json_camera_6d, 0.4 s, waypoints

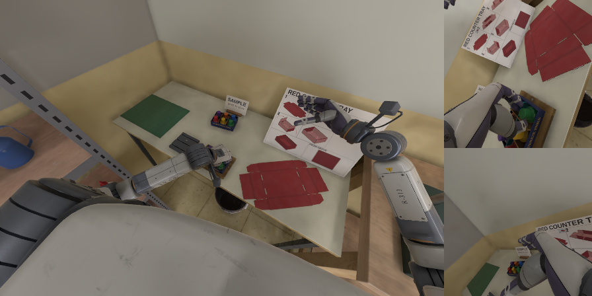R 259 -125 492, -89 -13 44, 36 -80 48, 96, tips 15 -12 123, 21 106 124, 4 106 125, -13 107 122, -28 104 102. L -6 68 693, -13 36 92, -86 42 -28, 26, tips 15 -26 125, 23 -67 126, 6 -67 125, -10 -42 58, -22 -41 52. Base. Camera 673, 0 -58 -81
{"right": {"position": [0.259, -0.125, 0.492], "rotation": [-0.295, -0.580, -0.759, 0.356, -0.804, 0.476], "gripper": 0.096, "thumb": [0.015, -0.012, 0.123], "index": [0.021, 0.106, 0.124], "middle": [0.004, 0.106, 0.125], "ring": [-0.013, 0.107, 0.122], "little": [-0.028, 0.104, 0.102]}, "left": {"position": [-0.006, 0.068, 0.693], "rotation": [0.487, 0.835, -0.256, -0.864, 0.417, -0.283], "gripper": 0.026, "thumb": [0.015, -0.026, 0.125], "index": [0.023, -0.067, 0.126], "middle": [0.006, -0.067, 0.125], "ring": [-0.010, -0.042, 0.058], "little": [-0.022, -0.041, 0.052]}, "base": [0.000, 0.000, 0.000]}

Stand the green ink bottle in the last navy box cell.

{"right": {"position": [0.259, -0.125, 0.492], "rotation": [-0.295, -0.579, -0.760, 0.356, -0.805, 0.475], "gripper": 0.096, "thumb": [0.015, -0.012, 0.123], "index": [0.021, 0.106, 0.124], "middle": [0.004, 0.106, 0.125], "ring": [-0.013, 0.107, 0.122], "little": [-0.028, 0.104, 0.102]}, "left": {"position": [-0.006, 0.025, 0.620], "rotation": [0.487, 0.835, -0.256, -0.864, 0.417, -0.283], "gripper": 0.026, "thumb": [0.015, -0.027, 0.125], "index": [0.023, -0.067, 0.126], "middle": [0.006, -0.067, 0.125], "ring": [-0.010, -0.040, 0.066], "little": [-0.022, -0.039, 0.059]}, "base": [0.000, 0.000, 0.000]}
